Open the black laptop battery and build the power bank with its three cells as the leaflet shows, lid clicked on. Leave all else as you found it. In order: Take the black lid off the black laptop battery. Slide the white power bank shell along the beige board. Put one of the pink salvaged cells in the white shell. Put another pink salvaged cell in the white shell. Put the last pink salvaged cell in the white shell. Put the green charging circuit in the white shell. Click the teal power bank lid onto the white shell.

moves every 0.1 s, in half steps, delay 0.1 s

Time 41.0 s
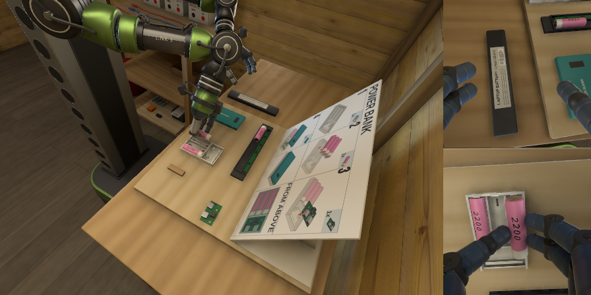C550 R496625365492600505546500589012t500486645i512515646m488515646e424552379 L529613425554571454435500424081t500549645i512452646m488452647e428554481

hold
hold
R499510499
R497520497
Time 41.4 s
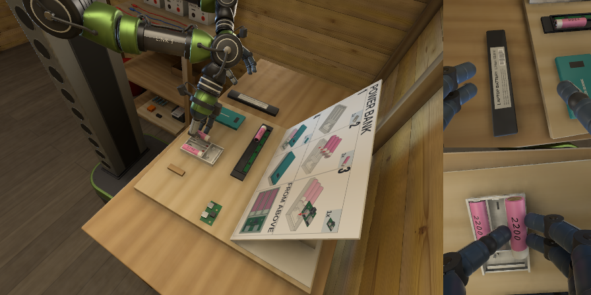C550 R496625365491599505547500588012t500486645i512515646m488515646e425552379 L529613425554571454435500424081t500549645i512452646m488452647e428554481

R497524497
R499520499
R501514499
R504508498500500497500i500495499m500495498
